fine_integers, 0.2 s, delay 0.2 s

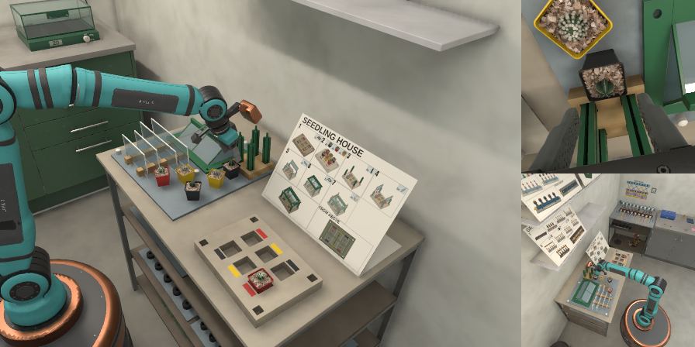R 714 -230 100, 35 -3 -94, 9 100 0, 59. Base. Camera -60 -1062 865, 60 54 -60, 69 -72 4
71408,-22967,10043,1276,27841,-201,5895,0,0,0

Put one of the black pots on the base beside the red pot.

71303,-22948,7819,1666,27832,-256,5895,1,5,0
